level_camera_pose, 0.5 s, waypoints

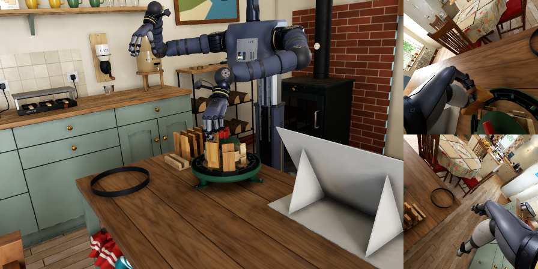R -272 66 1548, 0 100 0, -64 0 -77, 96, tips 15 -12 123, 21 106 124, 4 106 125, -13 107 122, -28 104 102. L 11 352 1074, 0 100 0, 44 0 90, 7, tips 15 -35 124, 23 -57 125, 6 -57 125, -10 -43 56, -22 -42 51. Base. Camera 560, -2 30 95, 100 7 0
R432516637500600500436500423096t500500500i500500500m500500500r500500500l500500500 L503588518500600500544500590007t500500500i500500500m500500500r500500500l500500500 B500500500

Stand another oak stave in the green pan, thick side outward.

L503594519500600499544500590000t502486496i499507498m500506497
